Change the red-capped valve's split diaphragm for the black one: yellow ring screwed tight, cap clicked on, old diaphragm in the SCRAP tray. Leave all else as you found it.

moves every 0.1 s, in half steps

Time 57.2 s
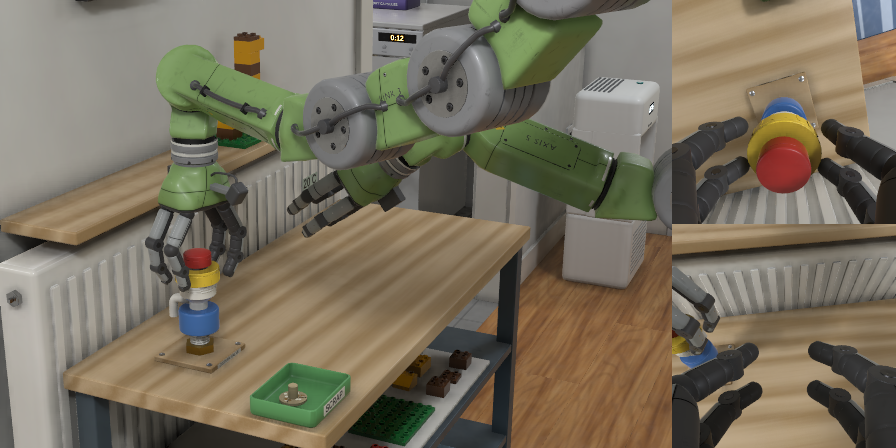C518 R492617619433562541552500585040t518472647i518528647m482527647r482473647e603596580 L454630598499600500439500420059t519537646i518463647m482463646r482538647e502568544

L490508509501384498500
L490510509500384500500
L490508509500386500500
L492508508500386500500
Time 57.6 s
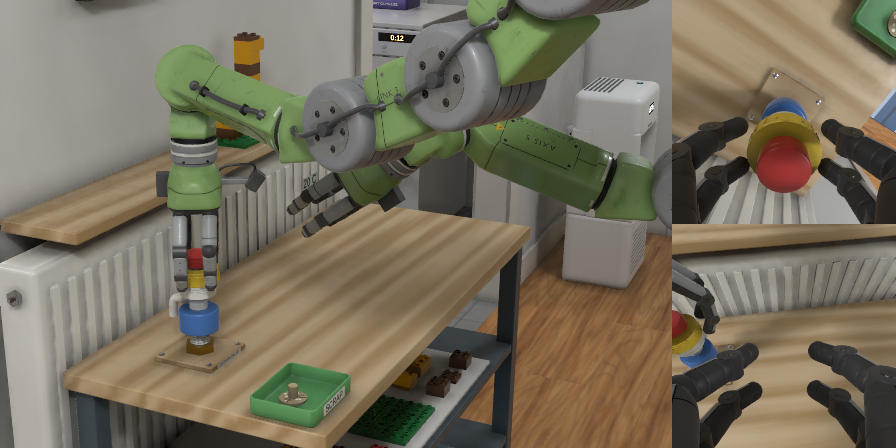C518 R492617619433562541552500585040t518472647i518528647m482527647r482473647e603596580 L454630598499600500518500402059t519537646i518463647m482463646r482538647e501569544

L490508507500386500500
L490510507500386500500
L490508507500386500500
L490508507500394500500
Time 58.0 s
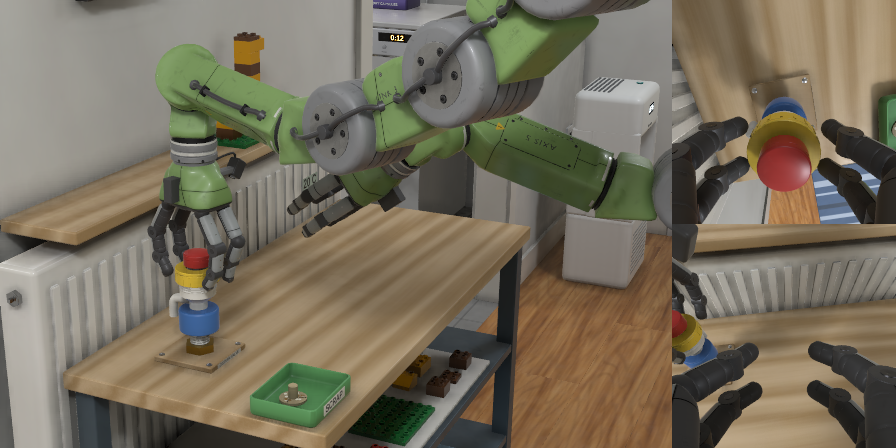C518 R492617619433562541552500585040t518472647i518528647m482527647r482473647e603596580 L454630598499600500578501438059t519537646i518463647m482463646r482538647e502570544

L490510507500434500500
L490508509
hold
hold
Lt500497500i500504500m500503501r500496500
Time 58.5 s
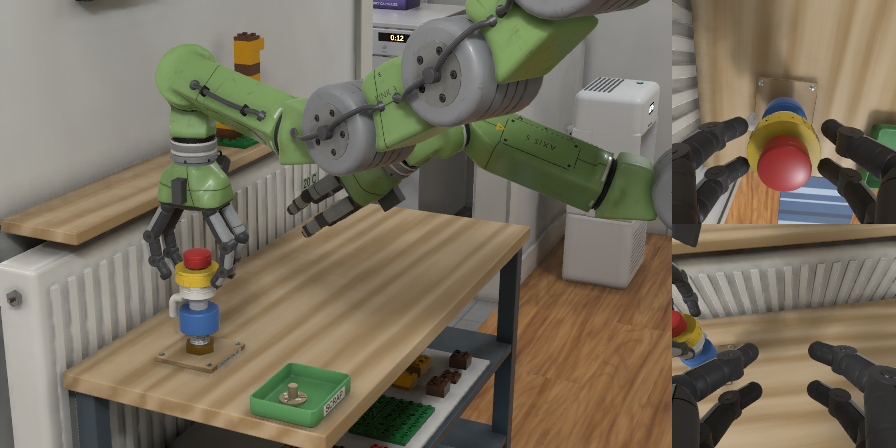C518 R492617619433562541552500585040t518472647i518528647m482527647r482473647e603596580 L454630598499600500593501463059t519537646i518463647m482463646r482538647e502570544

L490510507500504500500t500491500i500509500m500509501r500491500
Lt500488500i500512499m500512500r500488499
L490508507500506500500t500495499i500508498m500508498r500492498
L492508508498514499500t500480494i500530489m500530490r500470490
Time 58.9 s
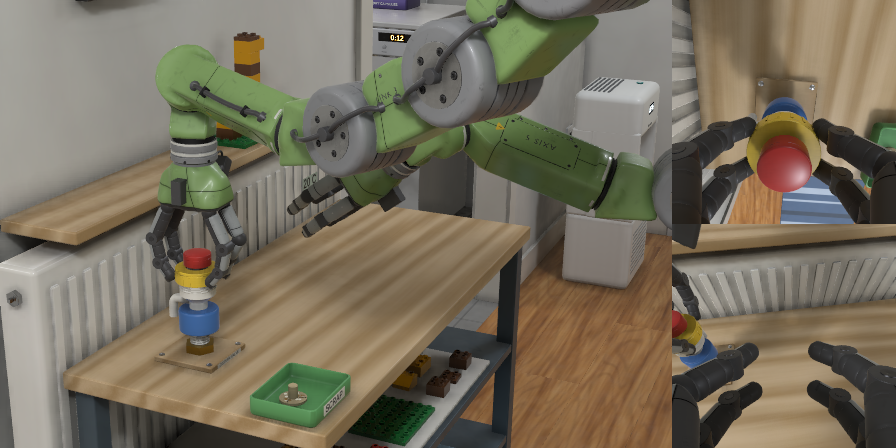C518 R492617619433562541552500585040t518472647i518528647m482527647r482473647e603596580 L454630598499600500592501461044t519530647i518470647m482470647r482530647e502570544

L490508507498524499500t500463482i500551471m500550472r500450472
L491508509500552500500t500455474i500560457m500559458r500442459
L491506509500580500500
L492506508498600499500i500558458m500557459
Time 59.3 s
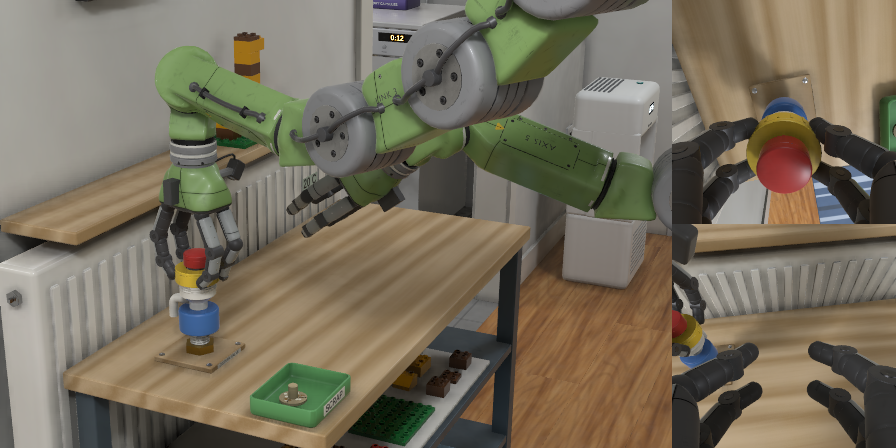C518 R492617619433562541552500585040t518472647i518528647m482527647r482473647e603596580 L454631598499600500573501432038t520526645i518472646m482473645r482527645e502570544

L491506509498606499500t498459476
L492506508498608499500
L492506508500608500500
L492506508498608499500
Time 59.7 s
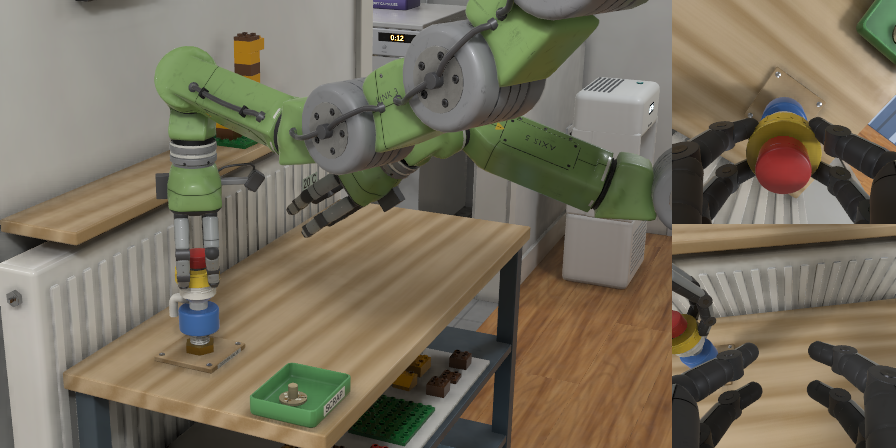C518 R492617619433562541552500585040t518472647i518528647m482527647r482473647e603596580 L454631598499600501506501400038t520526645i518472646m482473645r482527645e502570544

L492506508497608501500
L492506508497610501500
L492506508498610499500
L492506508498610499500
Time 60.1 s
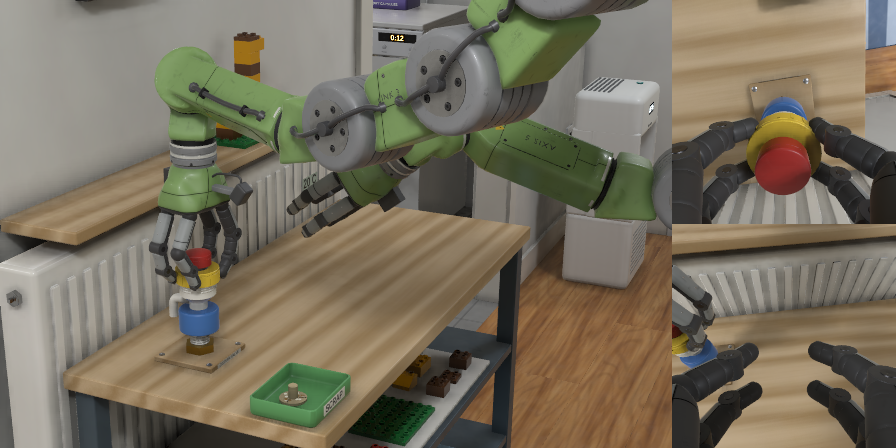C518 R492617619433562541552500585040t518472647i518528647m482527647r482473647e603596580 L454631598499600501441500419038t520526645i518473646m482473645r482527645e502568544

L492506508497608501500
L492506508497608501500
L492508508497608501500
L492508508499608502500
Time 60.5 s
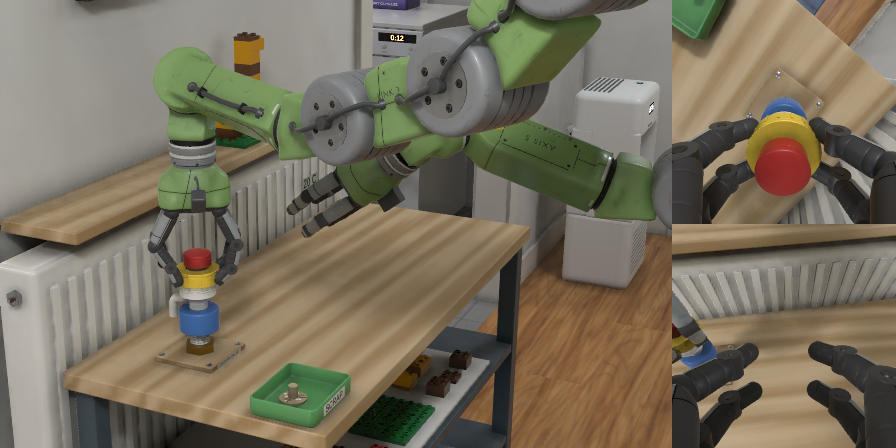C518 R492617619433562541552500585040t518472647i518528647m482527647r482473647e603596580 L454631598500600500400500493038t520526645i518473646m482473645r482527645e501567544

Re535496496 L492508508499608502500e526510481
L492508508499610502500e524510485
L492508508497610501500
L492508508499608502500
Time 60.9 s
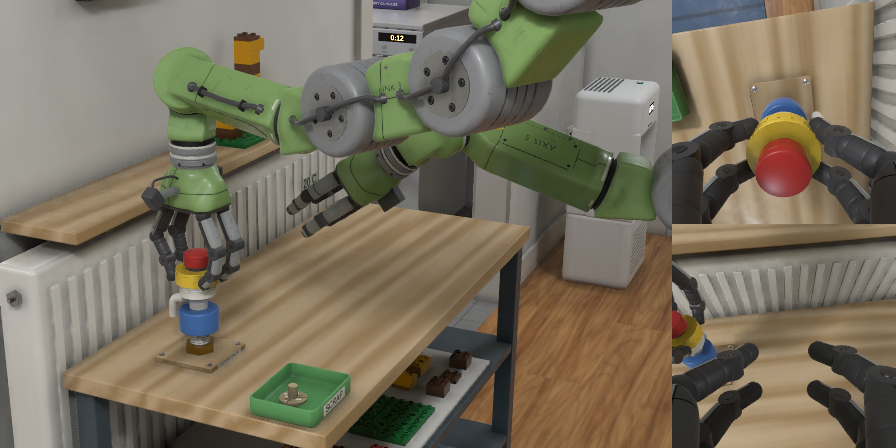C518 R492617619433562541552500585040t518472647i518528647m482527647r482473647e603596580 L454631598500600500424500565038t520526645i518473645m482473645r482527645e501565544

L492508508499608502500i501558458m501556460r501443459
L492508508499608502500
L490508509499608502500
L490508509500608500500t497459476i501558458m501556460r501443459
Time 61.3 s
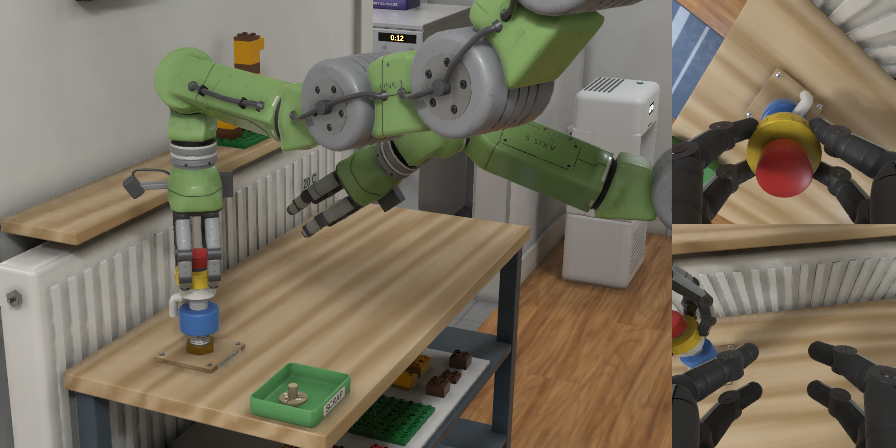C518 R492617619433562541552500585040t518472647i518528647m482527647r482473647e603596580 L454631598499600500491500600038t520526645i518473645m482473645r482527645e501563544

L490508507500608500500i501558458m501557460r501443459
L491508509500608500500i501558458m501557460r501443459
L492508508499608502500i501558459m501557460r501443460
L492508508500610500500i501558459m501557460r501443460
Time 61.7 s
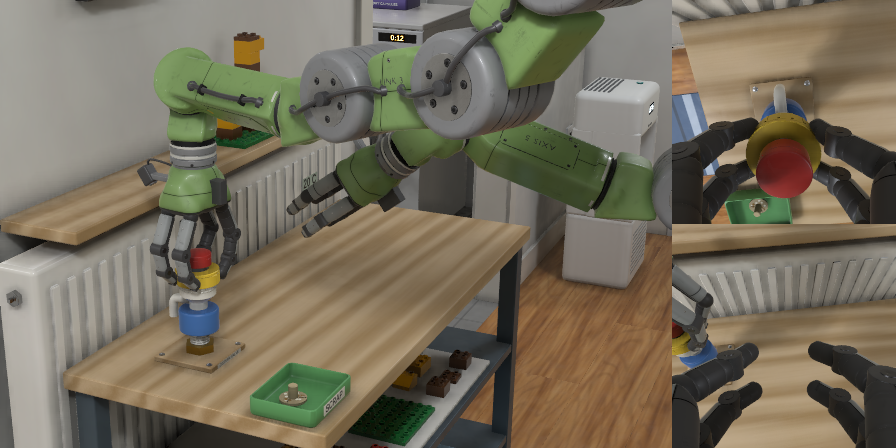C518 R492617619433562541552500585040t518472647i518528647m482527647r482473647e603596580 L454631598499600500563500578038t519526645i518473645m482473645r482527645e501561545

L492508508500610500500t499458476i501558459m501557460r501443460
L490508509500608500500i501558459m501557460r501443460
L490508509500600500500i501558459m501557460r501443460
L491508509500564500500i501558458m501557460r501443460
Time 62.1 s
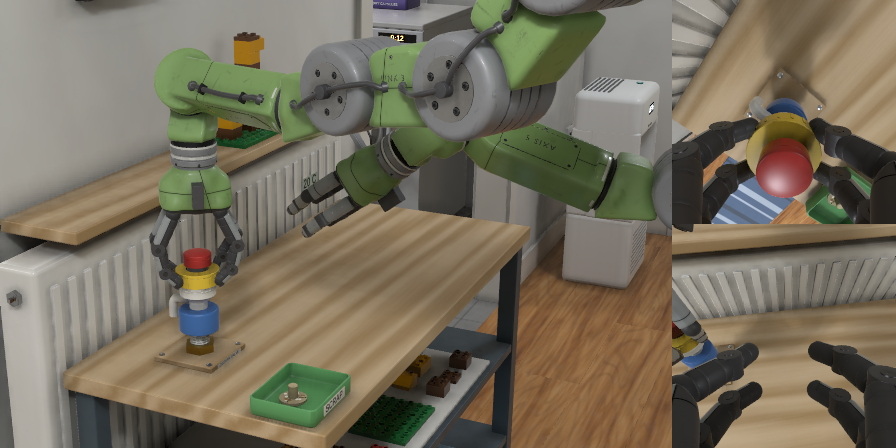C518 R492617619433562541552500585040t518472647i518528647m482527647r482473647e603596580 L454632598499600500599501513038t520526645i518473646m482473645r482527645e501559545

L491508509500526500500i501558458m501557460r501443460
Li501558458m502557459r502443459
Li502558458m502557459r502443459
Lt499467485i501548473m501547474r501453474
Lt499488497i501519495m501519495r501481495
Lt500501500i500500501m500500501r500500501
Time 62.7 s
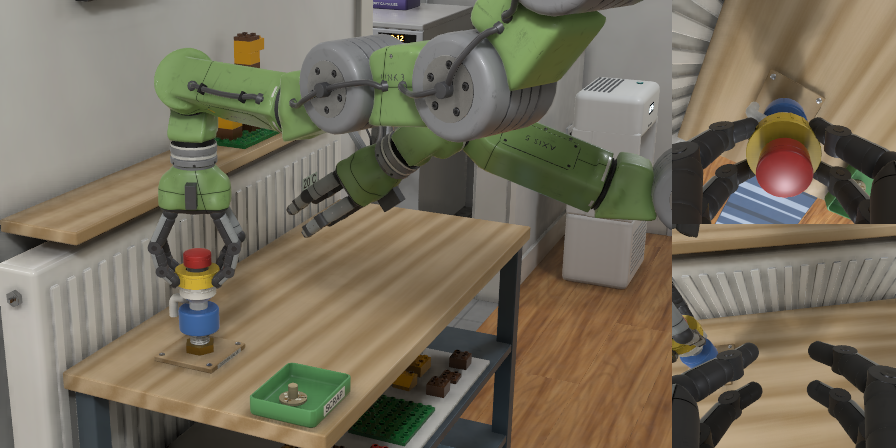C518 R492617619433562541552500585040t518472647i518528647m482527647r482473647e603596580 L454631598499600500600501501039t520526645i518472646m482472646r482527646e501559545

L491510509500498500500t500501500i500499500m500499500r500501500
L490510509500496500500t500501500i500499500m500499500r500501500
L490510509500494500500t500501499i500499499m500499499r500501499
L490510509500486500500t499505500i500495500m500495500r500505500
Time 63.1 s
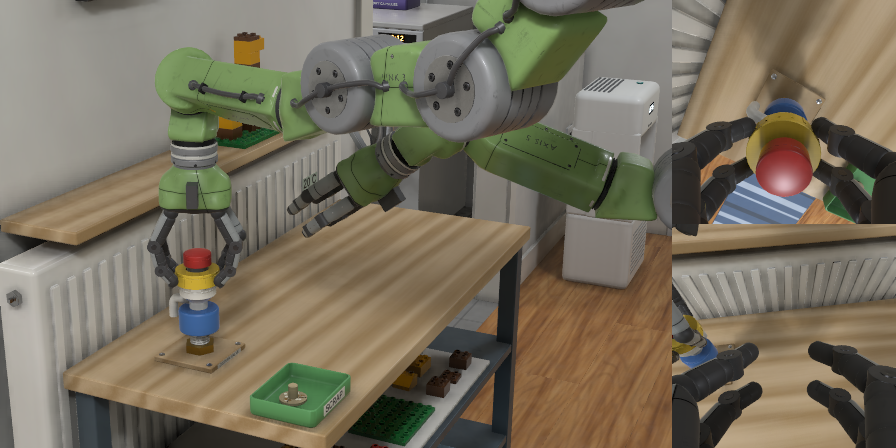C518 R492617619433562541552500585040t518472647i518528647m482527647r482473647e603596580 L454631598499600500600501504044t520529646i518469646m482469646r482530646e501559545

L490510509501452498500t499509500i500492500m500493500r500508500
L491510509501414498500t499508501m500493500r500509500
L490508507500394500500t499504501i500497500m500496500r500505500
L490508509500390500500r500501500
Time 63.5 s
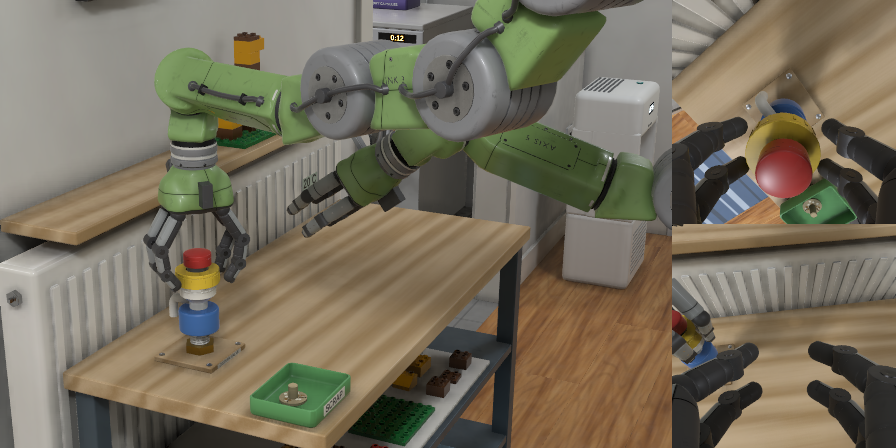C518 R492617619433562541552500585040t518472647i518528647m482527647r482473647e603596580 L454631598499600500585501553060t519538646i518462646m482463646r482538646e501561545

L492510508501390498500
L491508509501390498500
L490510507500392500500
L490508509500392500500
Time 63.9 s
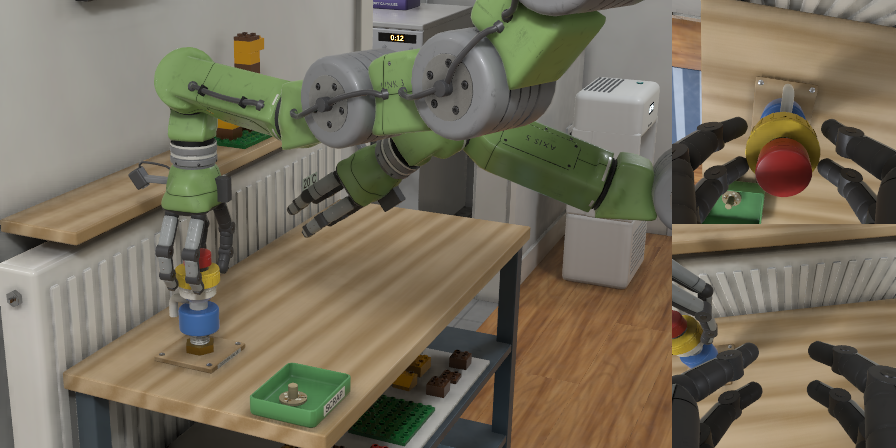C518 R492617619433562541552500585040t518472647i518528647m482527647r482473647e603596580 L454631598499600501522500597059t519537646i518462646m482462646r482538646e501563544

L490510507500390500500
L490508509500390500500
L492510508501392498500
L492508508501392498500
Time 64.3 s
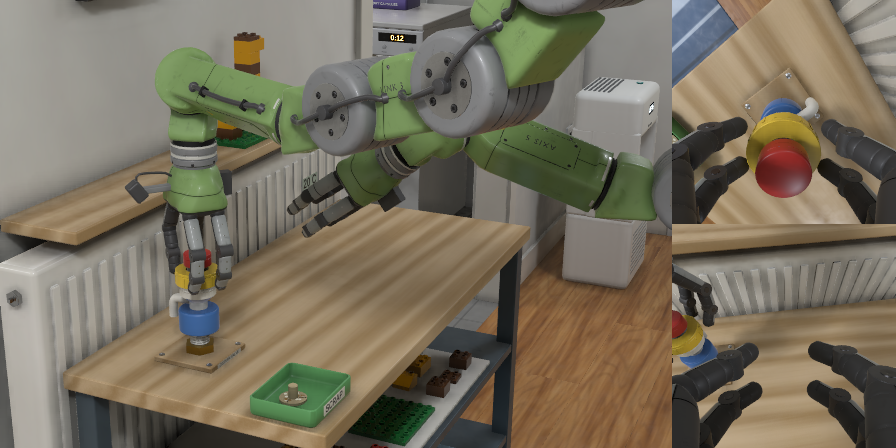C518 R492617619433562541552500585040t518472647i518528647m482527647r482473647e603596580 L454631598499600501447499585059t519537646i518462646m482462646r482537646e501565544

L490508507500390500500
L490508509500390500500
L490508509500390500500
L490508507501392498500
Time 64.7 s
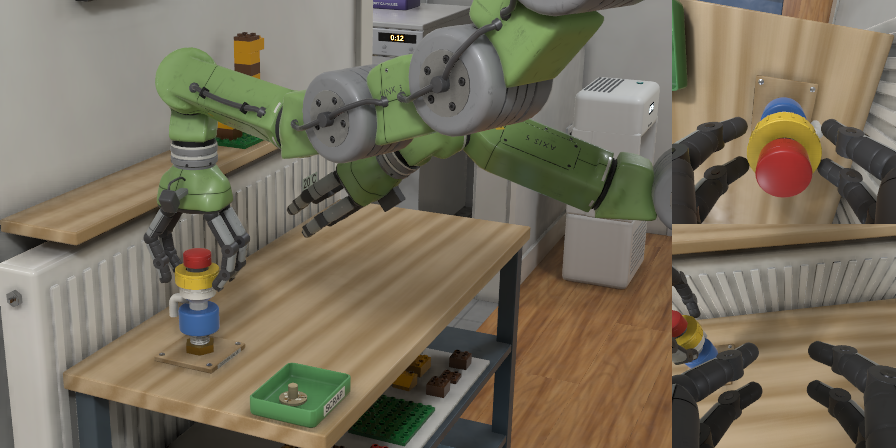C518 R492617619433562541552500585040t518472647i518528647m482527647r482473647e603596580 L454631598499600501405499531059t519537646i518462646m482462646r482537646e502567544

L492508508501392498500
L492510508500392500500
L490510509498390499500
L490508509501390498500
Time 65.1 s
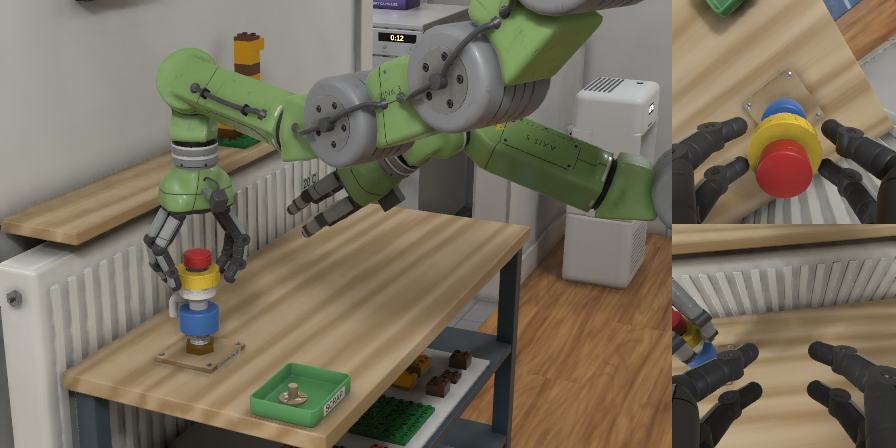C518 R492617619433562541552500585040t518472647i518528647m482527647r482473647e603596580 L454631598499600500416499446059t519537646i518462646m482462646r482537646e502568544

L490508509501390498500
L492510508500392500500
L490508507500390500500
L490508507500390500500
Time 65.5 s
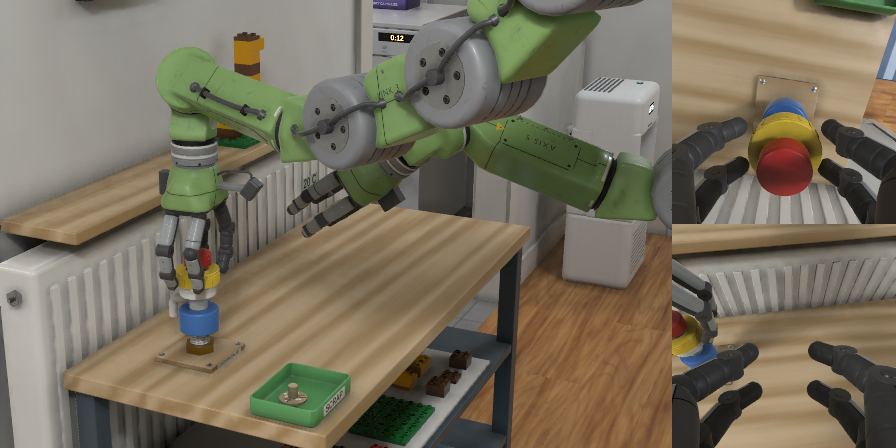C518 R492617619433562541552500585040t518472647i518528647m482527647r482473647e603596580 L454631598499600500469500405059t519537646i518462646m482462646r482537646e502569544

L490508507500392500500
L490508509500400500500
L490510507501434498500
hold
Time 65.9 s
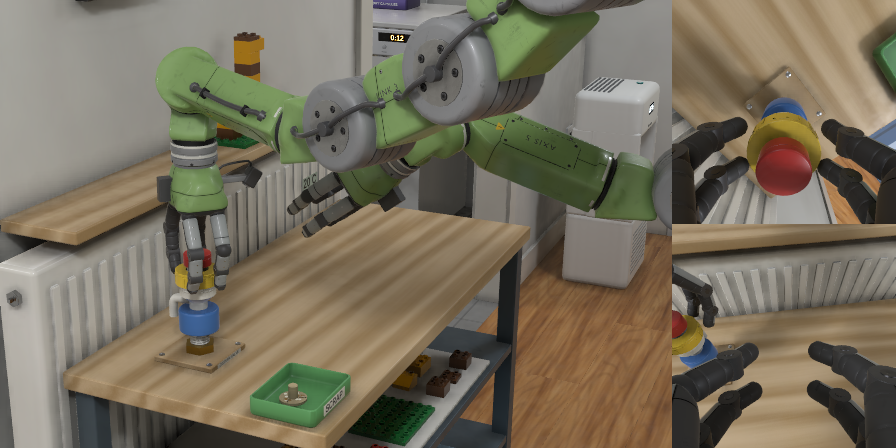C518 R492617619433562541552500585040t518472647i518528647m482527647r482473647e603596580 L454631598499600500544501410059t519537646i518462646m482462646r482537646e501569544

L490510507500496500500
hold
hold
L491508509498502499500t500497500i500503500m500503500r500498500
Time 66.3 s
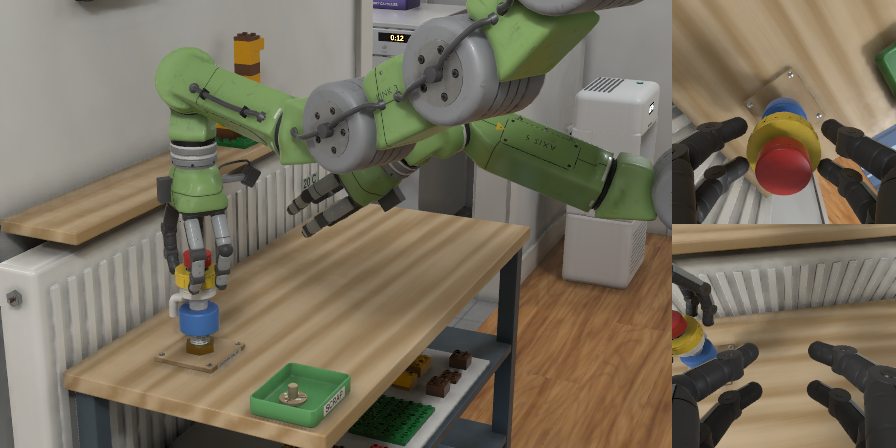C518 R492617619433562541552500585040t518472647i518528647m482527647r482473647e603596580 L454631598499600501546501411059t519537646i518463646m482462646r482537646e502569544

L492508508498504499500t500492500i500508500m500508500r500492500
Lt500488500i500512500m500512500r500488500
L490508507500506500500t500493500i500507500m500507500r500492500
L490508509500514500500t500489497i500516496m500517496r500484496
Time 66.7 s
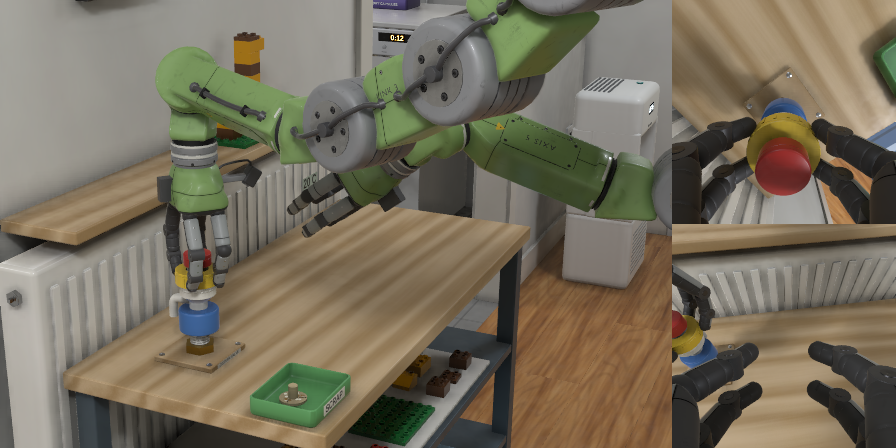C518 R492617619433562541552500585040t518472647i518528647m482527647r482473647e603596580 L454631598499600500542501409043t519529647i518470647m482469647r482530646e502569544

L490510509500524500500t500473489i500540482m500540482r500461483
L490510509498552499500t500458476i500556462m500557462r500444463
L490508507498580499500t499457474i500557459m500558459r500443459
L490508509500600500500t499458475m500557460r500443460
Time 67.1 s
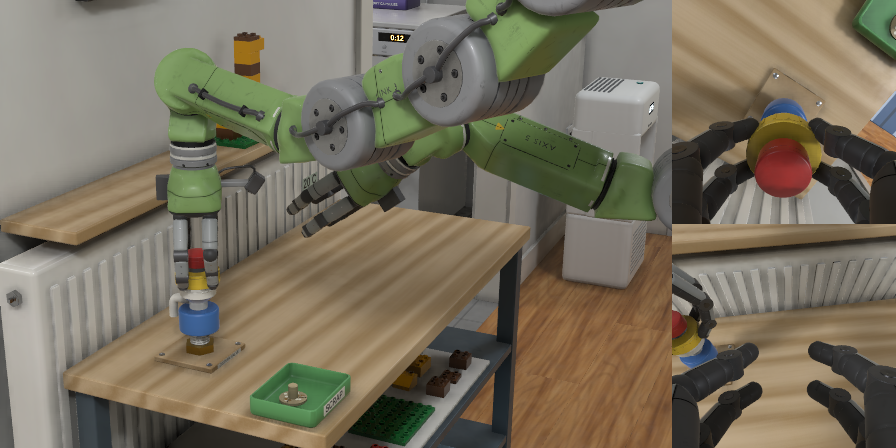C518 R492617619433562541552500585040t518472647i518528647m482527647r482473647e603596580 L454631598500600500510500400037t520526645i518473645m482472645r482527645e501569544

L490506509499608502500t498459476i500556461m500557461r500444461
L490506509499612502500
L491506509497612501500
L491506509498612499500
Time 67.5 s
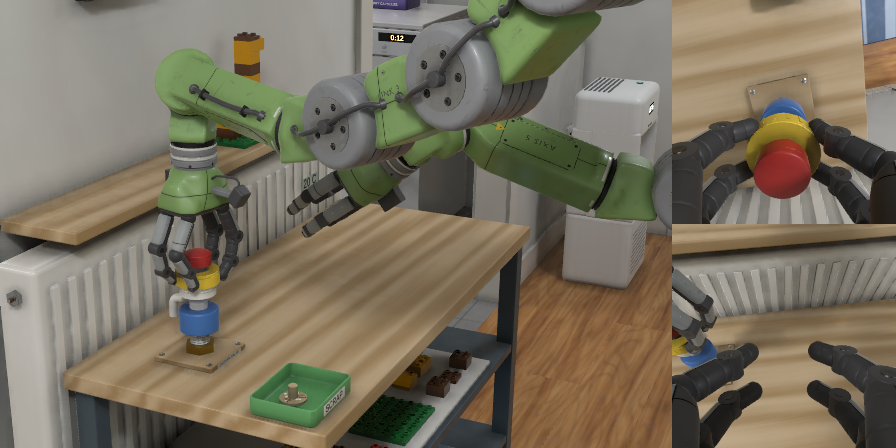C518 R492617619433562541552500585040t518472647i518528647m482527647r482473647e603596580 L454632598499600500429500429037t519526645i518473645m482472645r482527645e502568544

L491506509498612499500
L491508509497614501500
L491508509499614502500
L491508509499612502500
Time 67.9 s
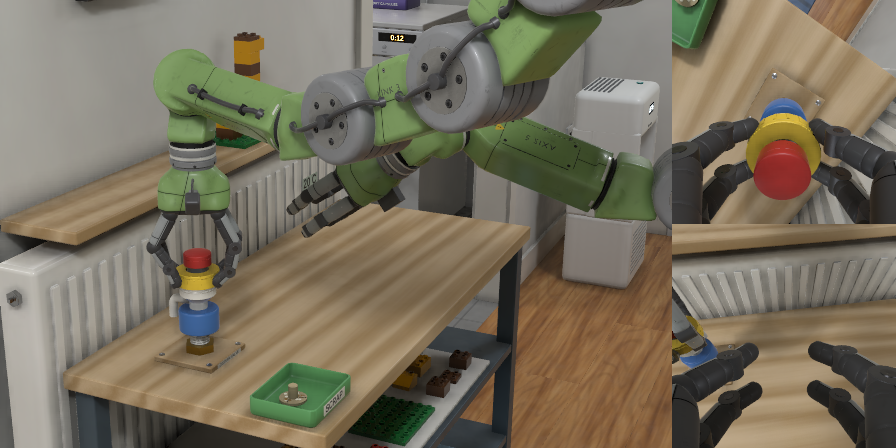C518 R492617619433562541552500585040t518472647i518528647m482527647r482473647e603596580 L454632598500600501400500502037t519526645i518473645m482472645r482527645e501567544

L491508509499612502500
L491508509497612501500
L491508509497612501500
L492508508499612502500
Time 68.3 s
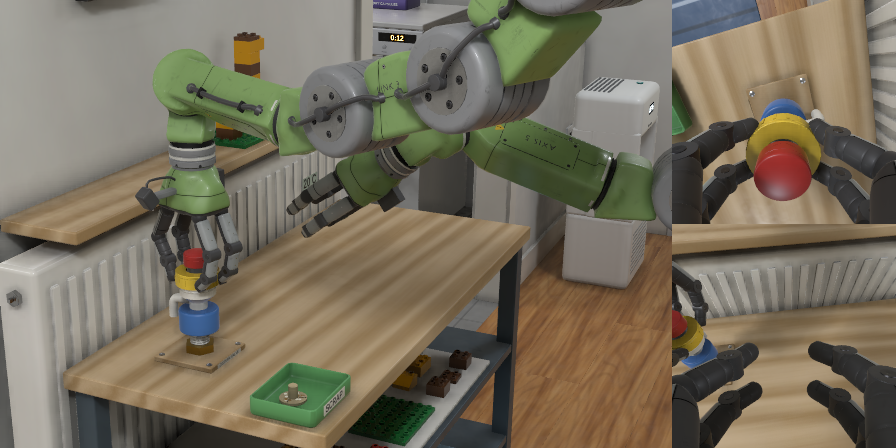C518 R492617619433562541552500585040t518472647i518528647m482527647r482473647e603596580 L454632598500600500425500566037t519526645i518473645m482472645r482527645e501565545

Re535496496 L492508508499612502500e529512480
L492508508499612502500
L492508508500612500500
L492508508500612500500
